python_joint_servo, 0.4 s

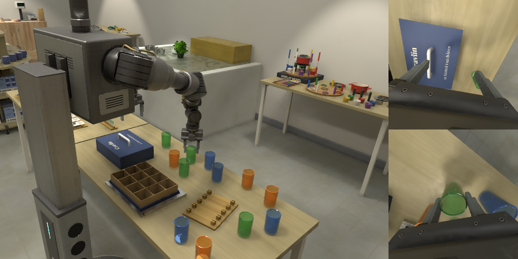R joints 72 -5 -124 44 -54 9 -71, 573 -71 873, 0 0 -100, 63 -78 0, 55. L joints 90 37 -123 108 -59 -9 -122, 460 282 995, 0 0 -100, 98 -18 0, 110. Torso joints 934. Base. Camera -519 -1025 1654, 69 59 -41, 67 -74 4
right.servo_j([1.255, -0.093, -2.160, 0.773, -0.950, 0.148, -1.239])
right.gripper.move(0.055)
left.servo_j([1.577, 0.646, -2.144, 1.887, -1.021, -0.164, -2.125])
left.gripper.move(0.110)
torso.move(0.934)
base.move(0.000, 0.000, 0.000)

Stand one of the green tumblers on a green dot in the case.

right.servo_j([1.410, 0.021, -2.066, 1.177, -1.046, 0.036, -1.042])
right.gripper.move(0.047)
left.servo_j([1.578, 0.648, -2.144, 1.891, -1.022, -0.165, -2.124])
